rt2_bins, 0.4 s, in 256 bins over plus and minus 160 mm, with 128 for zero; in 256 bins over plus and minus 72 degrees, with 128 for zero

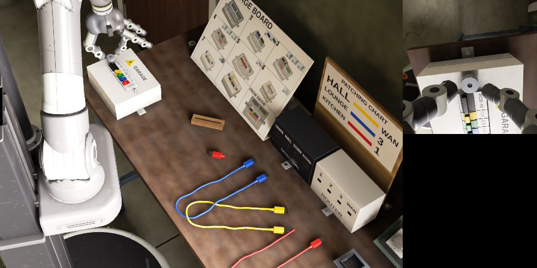R 199 530 109, 0 0 -100, 98 18 0, 30, tips 0 -28 176, 30 124 157, 0 25 178, -30 123 158. Camera 188 -936 1521, 13 60 -79, 98 -20 0

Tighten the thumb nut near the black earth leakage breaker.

0 128 128 119 128 128 174 204 128 128 128 128 128 128 128 128 128 128 128 128
